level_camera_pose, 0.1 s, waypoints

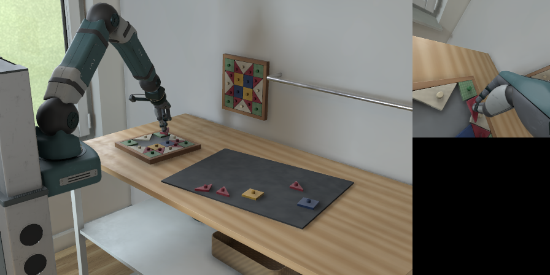R -167 650 1913, 9 99 -5, 30 2 95, 0, tips 15 38 125, 16 56 126, 7 44 69. Base. Camera 710, 0 34 94, 100 0 0
R458662728509599495530502595000t500500500i500500500m500500500 B500500500

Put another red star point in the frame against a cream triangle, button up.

R458663728509599495531502595000t501504499i501497499
